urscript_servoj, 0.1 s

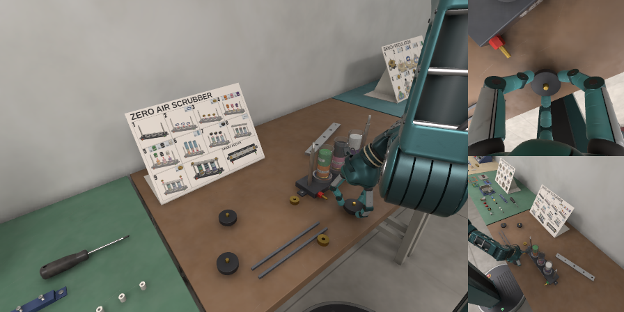R joints 65 -24 107 40 -87 83, 207 -101 823, 0 0 -100, -87 -49 0, 46, tips 0 -31 152, 27 15 152, -27 16 152. Torso joints 811. Base. Camera -55 435 1336, 72 -44 -53, -56 -83 -8
servoj([1.1264, -0.4152, 1.8703, 0.6997, -1.5239, 1.4468])
rq_move(176)
set_thumb([0.000, -0.031, 0.152])
set_index([0.027, 0.015, 0.152])
set_middle([-0.027, 0.016, 0.152])
set_torso([0.811])
set_base([0.000, 0.000, 0.0000])

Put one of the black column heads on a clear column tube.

servoj([1.1266, -0.4175, 1.8853, 0.6995, -1.5335, 1.4546])
rq_move(201)
set_thumb([0.000, -0.021, 0.148])
set_index([0.014, 0.008, 0.147])
set_middle([-0.015, 0.008, 0.147])
set_base([0.000, 0.000, 0.0001])
